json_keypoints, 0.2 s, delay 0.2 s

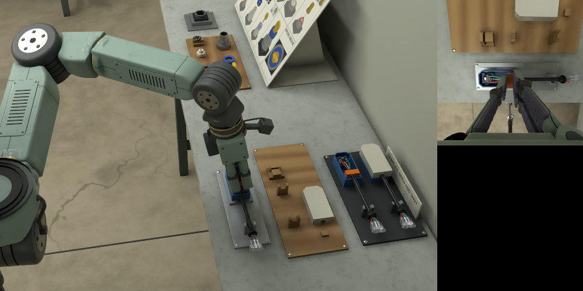R 648 144 57, 19 0 -98, -1 -100 0, 11. Camera 456 -633 909, 14 71 -69, 98 -19 0
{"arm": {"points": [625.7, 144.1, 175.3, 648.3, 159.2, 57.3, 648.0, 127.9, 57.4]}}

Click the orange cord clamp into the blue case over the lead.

{"arm": {"points": [625.6, 143.2, 170.8, 648.1, 152.6, 52.9, 647.9, 132.6, 52.9]}}
